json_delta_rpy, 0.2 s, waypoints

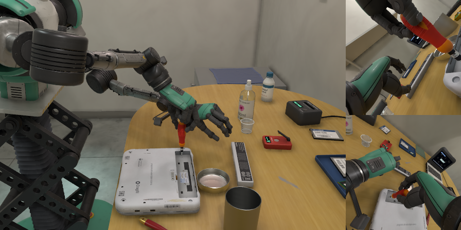R 491 -167 130, -2 -1 -100, 96 -27 -1, 13, tips 18 32 124, 24 58 125, 7 62 124, -10 43 56, -22 42 51. L 618 -116 70, 68 -27 -69, -45 59 -67, 44, tips 15 -17 124, 23 -76 125, 6 -76 125, -10 -40 66, -22 -39 59. Camera 439 -1012 574, 2 90 -43, 100 -3 0

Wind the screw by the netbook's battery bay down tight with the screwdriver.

{"right": {"position": {"x": 0.1, "y": 1.1, "z": 1.0}, "rotation": {"roll": 0.5, "pitch": 0.2, "yaw": 25.7}, "grip": 0.00, "thumb": {"thumb_x": -2.0, "thumb_y": 25.1, "thumb_z": -10.0}, "index": {"index_x": -1.6, "index_y": -6.7, "index_z": -2.4}, "middle": {"middle_x": -1.3, "middle_y": -17.5, "middle_z": -8.9}, "ring": {"ring_x": -0.1, "ring_y": 0.2, "ring_z": -0.2}, "little": {"little_x": 0.4, "little_y": 0.0, "little_z": 0.1}}, "left": {"position": {"x": -0.2, "y": -0.1, "z": 0.1}, "grip": 0.46, "thumb": {"thumb_x": 0.3, "thumb_y": 0.4, "thumb_z": 0.0}, "index": {"index_x": 0.0, "index_y": 0.3, "index_z": -0.1}, "little": {"little_x": 0.3, "little_y": 0.0, "little_z": 0.1}}}
